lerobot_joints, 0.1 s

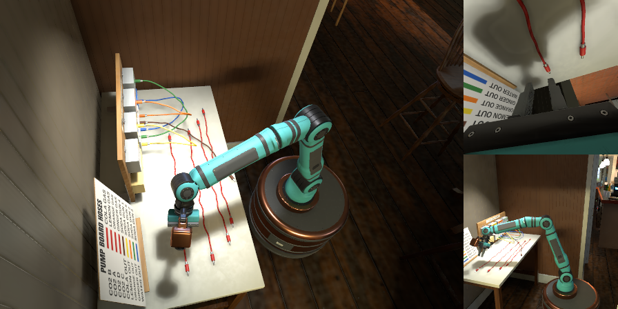R joints -11 16 89 32 64 -75, 828 258 114, 14 51 -85, -96 26 0, 27. Camera 907 649 1229, -28 -52 -81, -94 31 12
{"j1.pos": -11.1, "j2.pos": 15.6, "j3.pos": 88.7, "j4.pos": 31.7, "j5.pos": 63.6, "j6.pos": -75.0, "grip.pos": 25}

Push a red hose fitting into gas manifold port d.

{"j1.pos": -14.8, "j2.pos": 19.2, "j3.pos": 86.2, "j4.pos": 31.4, "j5.pos": 65.8, "j6.pos": -79.8, "grip.pos": 25}
